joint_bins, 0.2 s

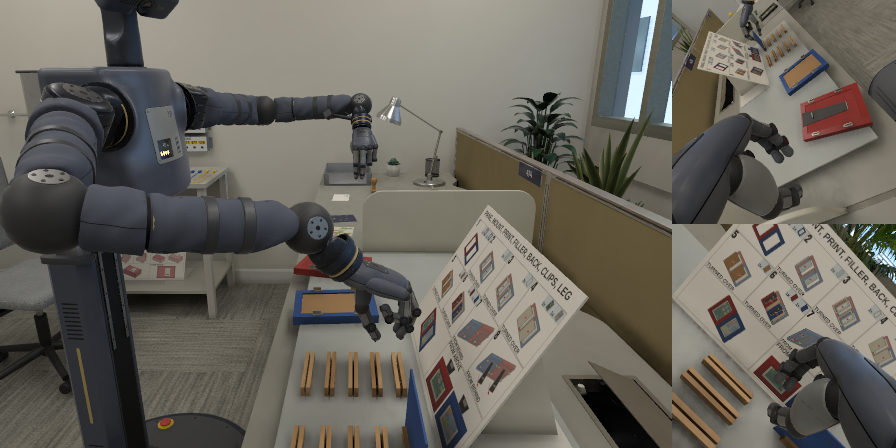R joints 61 63 -76 96 61 -39 22, 600 -310 159, 10 3 -99, 94 31 10, 22, tips 15 29 124, 24 67 125, 6 66 126, -10 40 66, -21 39 59. L joints 72 71 -68 72 119 -87 -80, 503 445 266, 0 0 -100, -16 99 0, 32, tips 15 -23 124, 24 -70 125, 7 -71 126, -10 -40 66, -21 -39 59. Torso joints 726. Base. Camera 600 -990 541, -11 95 -29, 99 11 -1

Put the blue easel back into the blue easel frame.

129 132 133 108 143 129 117 39 128 129 128 128 127 128 128 127 128 127 128 128 127 128 128 128 128 128 128 128 128 128 85 128 128 128 128 128 128 128 128 128 128 128 128 128 128 128 128 128 128 128
